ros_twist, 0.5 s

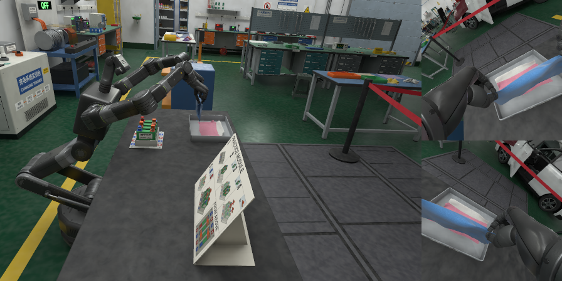R 658 -89 1026, -1 13 -99, 100 -1 -1, 0, tips 17 41 123, 17 56 125, 7 45 63, -10 44 55, -22 42 50. L 656 113 1027, 0 -19 -98, -100 0 0, 0, tips 16 -38 124, 17 -51 123, 7 -45 63, -10 -43 56, -22 -42 51. Base. Camera 516 -1585 1513, 13 89 -44, 99 -11 8

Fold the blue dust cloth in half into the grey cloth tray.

right_twist: {linear: {x: 0.000, y: -0.001, z: 0.000}, angular: {x: 0.00, y: 0.00, z: 0.00}}
right_gripper: {position: 0.000}
right_thumb: {thumb_x: 0.000, thumb_y: 0.000, thumb_z: 0.000}
right_index: {index_x: 0.000, index_y: 0.000, index_z: 0.000}
right_middle: {middle_x: 0.000, middle_y: 0.000, middle_z: 0.000}
right_ring: {ring_x: 0.000, ring_y: 0.000, ring_z: 0.000}
right_little: {little_x: 0.000, little_y: 0.000, little_z: 0.000}
left_twist: {linear: {x: 0.000, y: -0.001, z: 0.000}, angular: {x: 0.00, y: 0.00, z: 0.00}}
left_gripper: {position: 0.000}
left_thumb: {thumb_x: 0.000, thumb_y: 0.000, thumb_z: 0.000}
left_index: {index_x: 0.000, index_y: 0.000, index_z: 0.000}
left_middle: {middle_x: 0.000, middle_y: 0.000, middle_z: 0.000}
left_ring: {ring_x: 0.000, ring_y: 0.000, ring_z: 0.000}
left_little: {little_x: 0.000, little_y: 0.000, little_z: 0.000}
cmd_vel: {linear: {x: 0.000, y: -0.001}, angular: {z: -0.001}}
